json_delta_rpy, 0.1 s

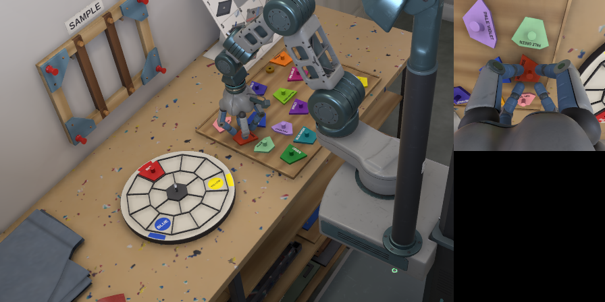R 535 -24 51, -1 0 -100, 68 74 0, 37, tips 0 -28 157, 28 0 157, 0 28 157, -28 0 157. Base. Camera -376 1017 1388, 48 -50 -72, -80 -58 -13

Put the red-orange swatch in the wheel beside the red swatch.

{"arm": {"position": {"x": -0.4, "y": 0.9, "z": -3.4}, "grip": 0.09, "thumb": {"thumb_x": 0.0, "thumb_y": 3.4, "thumb_z": 0.2}, "index": {"index_x": -2.9, "index_y": 0.0, "index_z": 0.2}, "middle": {"middle_x": 0.0, "middle_y": -2.9, "middle_z": 0.2}, "ring": {"ring_x": 2.9, "ring_y": 0.0, "ring_z": 0.2}}}
